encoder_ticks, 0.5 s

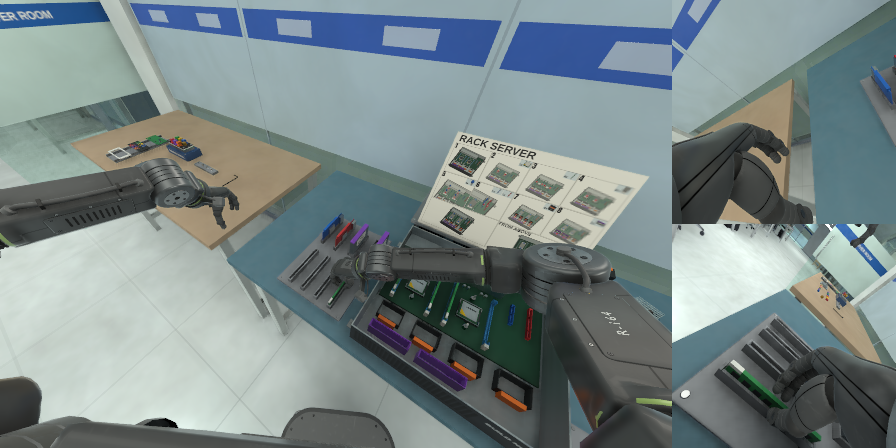R joints 72 27 -106 97 52 -34 27, 469 16 32, 0 0 -100, 50 87 0, 14, tips 12 26 104, 20 53 105, 5 53 105, -8 34 56, -18 33 50. L joints 108 70 -118 108 64 -50 50, 546 331 216, 0 0 -100, -100 -1 0, 58, tips 13 -4 105, 20 -75 105, 6 -74 105, -8 -34 56, -18 -33 50. Torso joints 772. Base. Camera 135 8 637, 69 6 -72, 8 -100 0
2862,2360,837,3152,2639,1667,2357,14,12,26,104,20,53,105,5,53,105,-8,34,56,-18,33,50,3281,2841,704,3278,2781,1480,2616,58,13,-4,105,20,-75,105,6,-74,105,-8,-34,56,-18,-33,50,772,0,0,2048

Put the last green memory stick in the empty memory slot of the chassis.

2858,2361,837,3151,2634,1668,2358,7,12,30,104,20,48,105,5,48,105,-8,34,55,-18,33,50,3281,2841,704,3278,2781,1480,2616,58,13,-4,105,20,-75,105,6,-74,105,-8,-34,56,-18,-33,50,772,0,0,2048
